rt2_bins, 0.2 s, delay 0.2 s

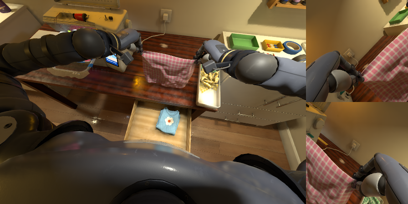R 483 -104 473, 34 25 -91, 87 28 40, 0, tips 14 44 124, 22 51 126, 4 48 125, -12 47 121, -28 49 109. L 481 142 478, 37 -16 -92, -85 35 -40, 0, tips 12 -56 121, 22 -48 125, 2 -48 126, -12 -47 122, -28 -49 110. Base. Camera 109 11 802, 41 8 -91, 19 -98 0

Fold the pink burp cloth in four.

0 143 127 115 126 124 126 255 128 128 128 128 128 128 128 128 128 128 128 128 128 128 128 142 128 115 127 126 128 255 128 128 128 128 128 128 128 128 128 128 128 128 128 128 128 128 128 128
